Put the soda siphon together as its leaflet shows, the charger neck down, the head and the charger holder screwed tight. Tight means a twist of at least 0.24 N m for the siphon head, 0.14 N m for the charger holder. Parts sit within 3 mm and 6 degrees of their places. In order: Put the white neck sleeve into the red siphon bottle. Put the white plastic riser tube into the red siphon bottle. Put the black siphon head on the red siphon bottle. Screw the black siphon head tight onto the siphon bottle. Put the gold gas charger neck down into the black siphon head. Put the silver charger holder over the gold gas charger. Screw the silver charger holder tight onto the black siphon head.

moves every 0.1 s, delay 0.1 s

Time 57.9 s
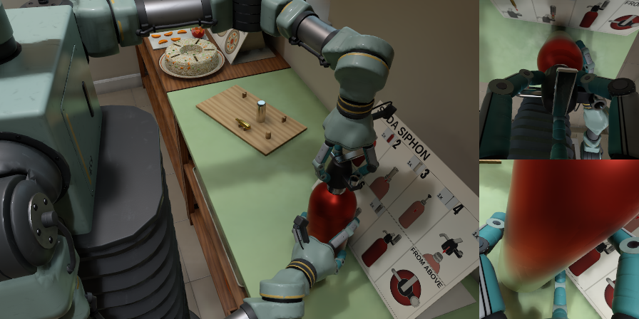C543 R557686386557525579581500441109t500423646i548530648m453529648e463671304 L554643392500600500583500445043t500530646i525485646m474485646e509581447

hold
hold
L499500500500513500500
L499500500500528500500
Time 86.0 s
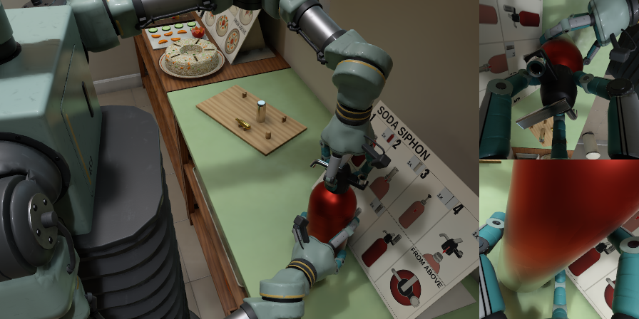C543 R557686386557525578581500441109t500423646i548530648m453529648e463671305 L554646392501600500441500419043t500528646i525485646m474485646e509568444

L499498501500524500500
L498499501500524500500i474519485m530515484
L498499501500525500500
L498499501501525500500
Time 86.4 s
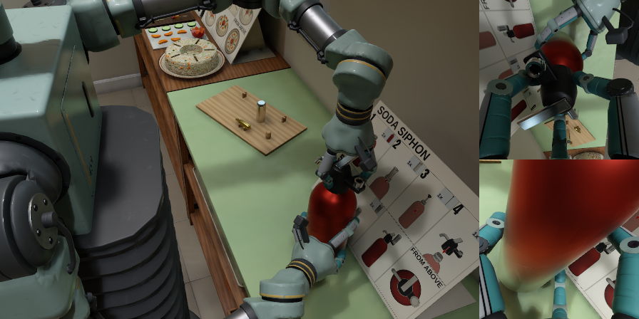C543 R557686386557525578581500441110t500423646i548530648m453529648e463671305 L554646392501600500420500440043t500528646i525484646m473486646e509567443

L499499500501525500500
L499499500500525500500
L499499500500523500500i475521485m532513484
L499499501500520500500
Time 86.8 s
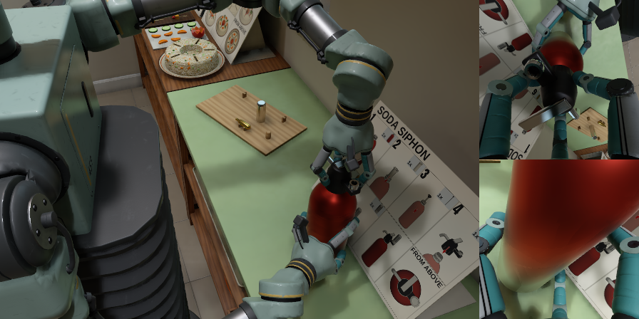C543 R557686386557525578580500441110t500423646i548530648m453529648e462671305 L554646392500600500406500465043t500528646i524483646m472487646e509567443

L498499501500513500500
Li478524485m534510484
Li479526485m535508484
hold
